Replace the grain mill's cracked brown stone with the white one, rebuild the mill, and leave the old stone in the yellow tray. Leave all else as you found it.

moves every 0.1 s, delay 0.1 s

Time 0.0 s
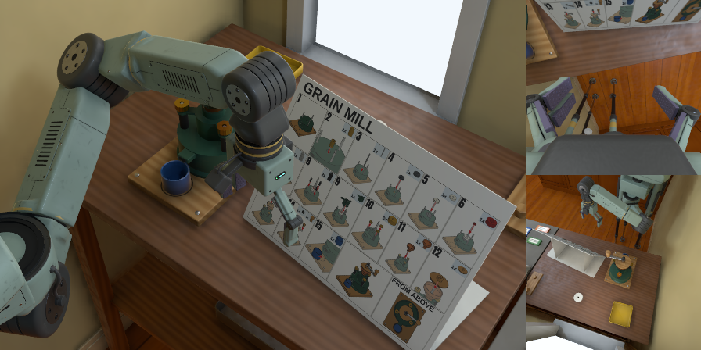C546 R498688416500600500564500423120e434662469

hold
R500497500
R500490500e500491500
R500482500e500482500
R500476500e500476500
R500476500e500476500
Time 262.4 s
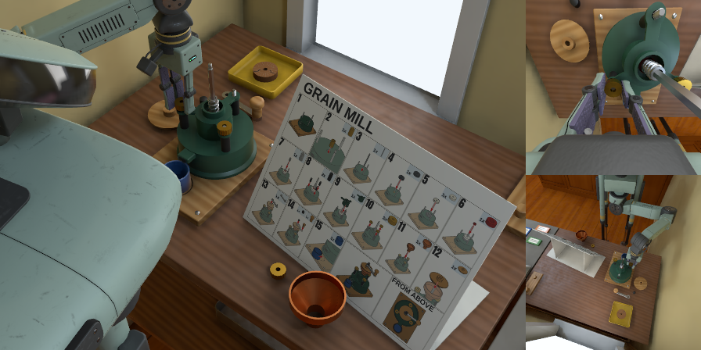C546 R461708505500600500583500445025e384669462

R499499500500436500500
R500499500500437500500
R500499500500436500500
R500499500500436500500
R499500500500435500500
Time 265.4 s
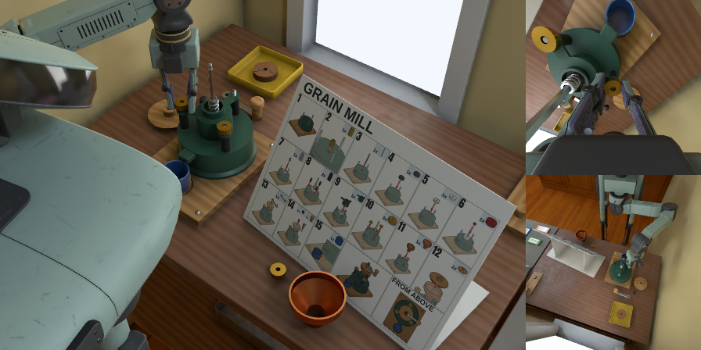C546 R461708505500600500401500512026e384663460

R500500499500564500500
R500500499500563500500e500495498
R500500499499563501500e500497499
R500500499500564501500
R499500499500563501500e500500500
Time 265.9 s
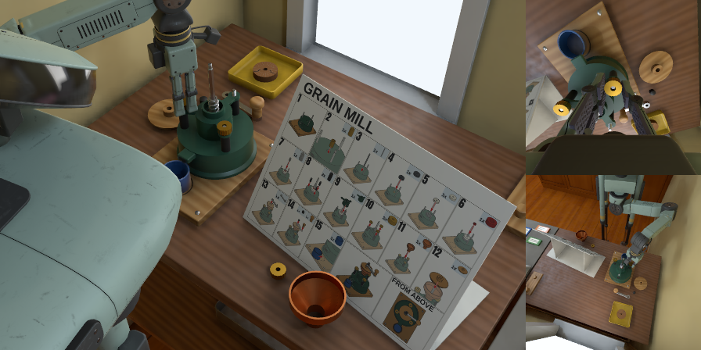C546 R461708505500600500468500595026e384663460

R499500499500564500500
R499500499500563500500e500494498
R499500500500564500500e500498499
R499500500500563500500e500500500
R499500500500564501500e500500500
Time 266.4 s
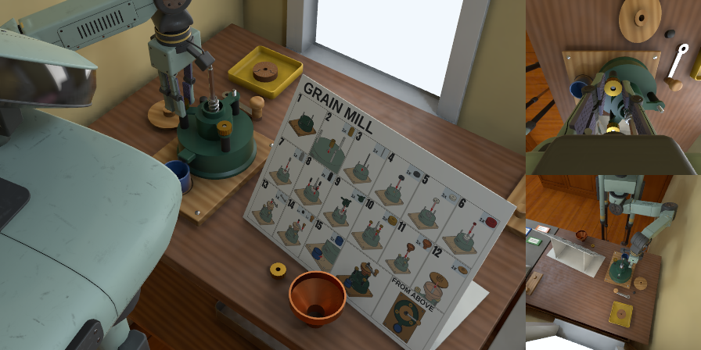C546 R461708505500600500571500570026e384663460

R499500500500564501500
R499500500500563500500e501499500
R499500500500563500500e501499500
R499501500500564500500
R499501500500560500500
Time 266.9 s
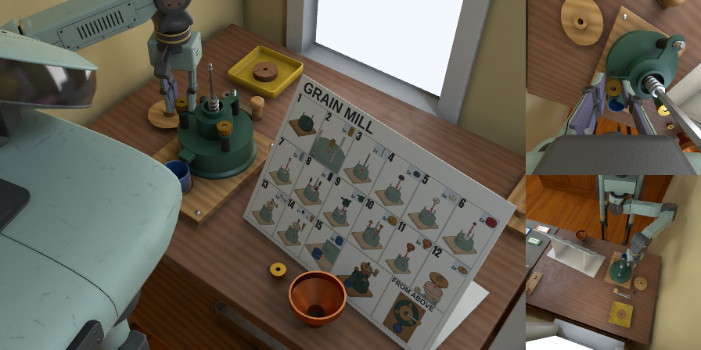C546 R461708505500600500594500467026e384664460

R500500500500539500500
hold
R500500500500503500500
hold
hold
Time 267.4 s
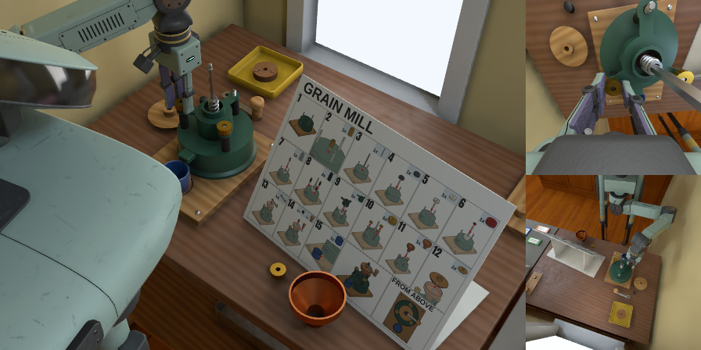C546 R461708505500600500570500428026e384668462

R500500500500475500510
R500500500500450500500
R500500500500436500500e500479493
R500500500500436500500
R500500500500437500500
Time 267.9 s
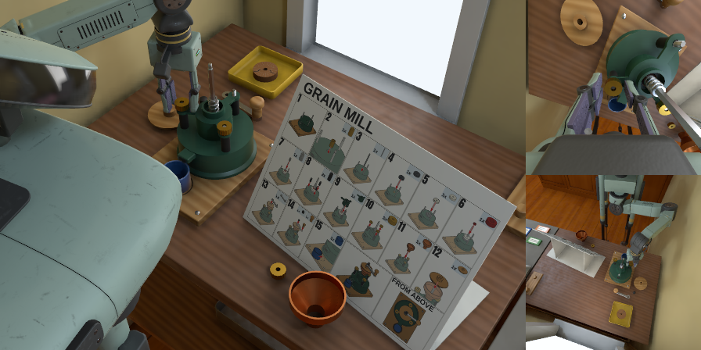C546 R461708505500600500599500487036e384663460

R500500500500436500500
R500500501500435500500
R500500500500436500500e501492497
R500500500500437500500
R500500500500438500500e499501500
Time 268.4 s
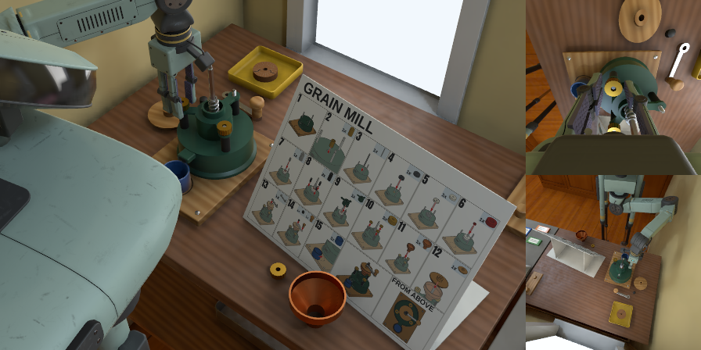C546 R461708505500600500555500583036e384655457

R499499500501436500500e499498498
R500500500501436500500e499504501
R500500500500437500500e500499499
R501500500500436500500e500504502
R499500500500436500500e500498499
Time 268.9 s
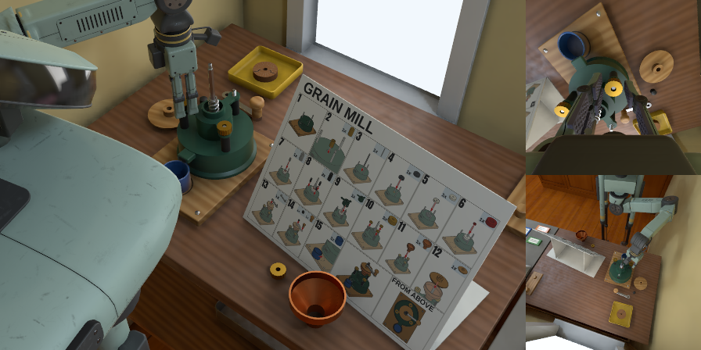C546 R461708505500600500449500586036e384654457

R500500500500436500500e499503501
R500500500500436500500e500498499
R501500500500436500500e499504501
R499500500500436500500e500498499
R500500500500437500500e499500500
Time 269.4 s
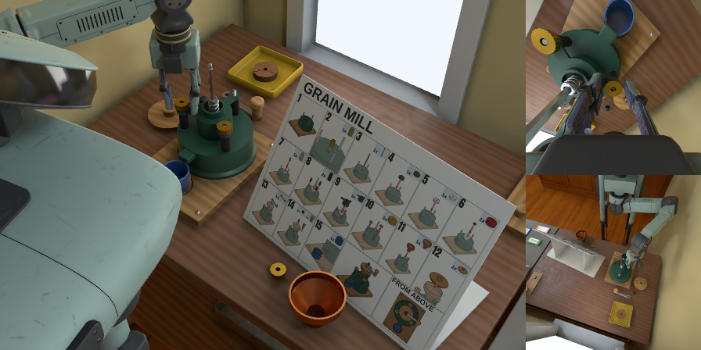C546 R461708505500600500400500491036e384655457

R500500500500437500500e500497499
R500500500500436500500e500501500
R500500500500436500500e500499499
R500500500500446500481
R500500500500485500500
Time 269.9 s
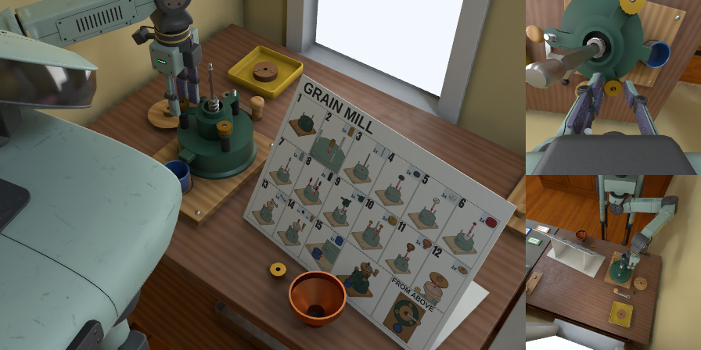C546 R461708505500600500463500407036e384654457

R500500500500531500500e498513505
R500500500500558500500
R500501500500563500500
R500501500500565500500
R500501500500564500500
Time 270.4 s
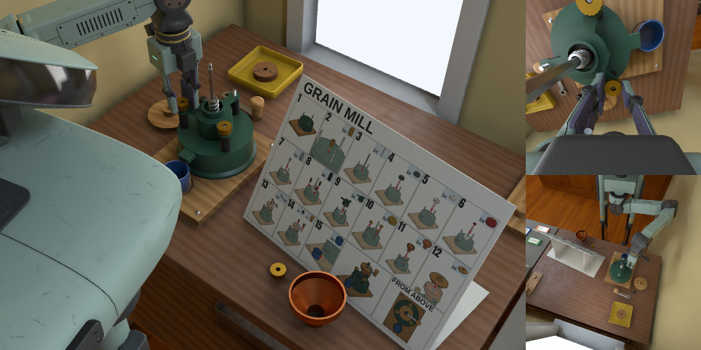C546 R460708505500600500415500448026e384659459

R500501500500563500500e500506502
R500501500500565500500
R500501500500564500500e500500500
R500501499500564500500e500499500
R500501499500564500500
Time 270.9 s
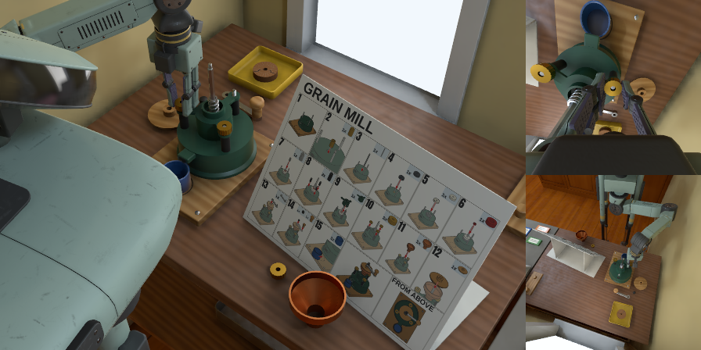C546 R461708505500600500416500554026e384664461

R500501499500564500500e500500500
R500501499500564500500e500501500
R500501499500564500500e501496499
R499501499500565501500e500498499
R499501499500565501500
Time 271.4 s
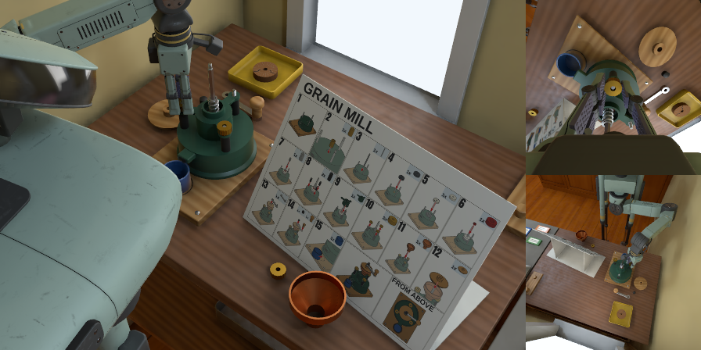C546 R461708505500600500512500599026e384664461

R499501500500563501500e500500500
R499501500500564500500
R499501500500563500500e500495498
R499501500500564501500e500497499
R499501500500564501500e500502501
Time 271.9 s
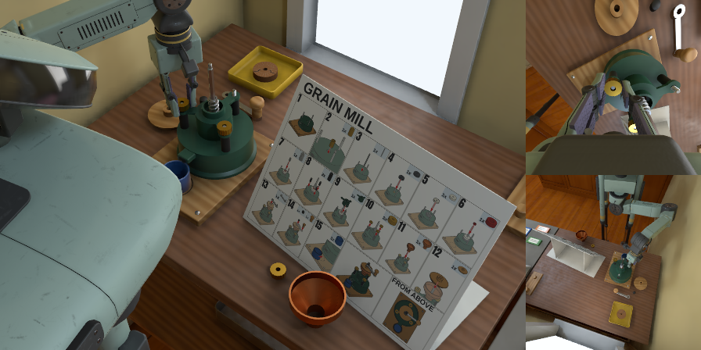C546 R461708505500600500594500533026e384664461

R499501500500564501500e500500500
R499501500500563501500
R499501500500559501500e501507503
R499501500500538501500
R499501500500516501500
